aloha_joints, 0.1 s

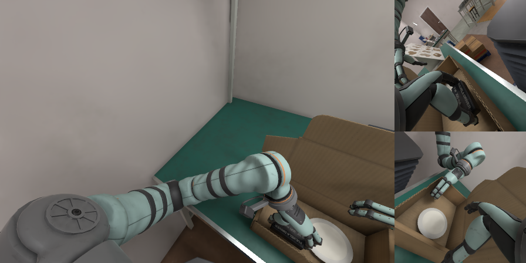R joints 98 93 -101 127 -67 32 130, 415 -205 904, 3 10 -99, 30 95 11, 81, tips 13 -26 93, 18 104 94, 3 105 95. L joints 44 13 -37 118 94 -117 18, 348 -48 844, 0 0 -100, 9 100 0, 71, tips 12 1 105, 18 -82 105, 3 -83 105. Torso joints 190. Base. Head 34 35. Camera 168 47 1313, 56 46 -69, 54 -83 -11
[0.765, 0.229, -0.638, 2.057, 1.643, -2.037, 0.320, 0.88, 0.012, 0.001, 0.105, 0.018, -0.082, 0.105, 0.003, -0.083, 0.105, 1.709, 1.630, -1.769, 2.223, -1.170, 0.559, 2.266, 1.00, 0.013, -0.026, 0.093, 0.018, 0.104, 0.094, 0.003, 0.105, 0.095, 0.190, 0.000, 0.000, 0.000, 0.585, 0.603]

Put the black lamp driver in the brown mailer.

[0.689, 0.226, -0.668, 2.013, 1.533, -1.944, 0.186, 0.70, 0.012, -0.011, 0.106, 0.018, -0.076, 0.106, 0.003, -0.079, 0.105, 1.707, 1.632, -1.767, 2.222, -1.165, 0.561, 2.259, 1.00, 0.013, -0.026, 0.093, 0.018, 0.105, 0.094, 0.003, 0.105, 0.095, 0.189, 0.000, 0.000, 0.000, 0.584, 0.603]
